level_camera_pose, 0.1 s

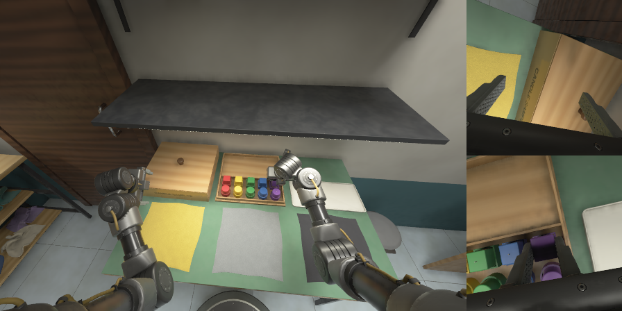R 200 660 489, 4 91 41, 100 -1 -9, 32. L -355 613 409, 0 88 48, 0 -48 88, 110. Base. Head 0 46. Camera 1515, 0 72 70, 100 0 0
R550665372504591541600499491032 L411653352500588548500452588110 B500500500 E500500

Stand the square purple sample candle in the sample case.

R550667372504591541600499491028
